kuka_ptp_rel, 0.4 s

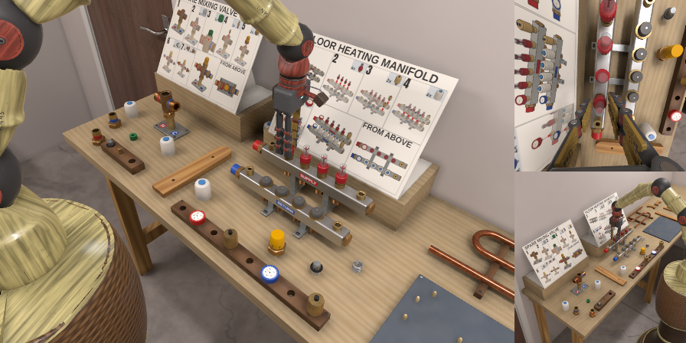R joints 30 28 25 80 0 47 -106, 591 -320 151, 1 0 -100, -97 24 0, 33. Torso joints 312. Base. Camera -201 -558 760, 70 29 -65, 38 -92 0

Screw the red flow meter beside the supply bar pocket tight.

PTP_REL {A1 -0.08, A2 -0.34, A3 0.36, A4 0.10, A5 -0.25, A6 -0.48, A7 -49.14}
GRIP(0.3)
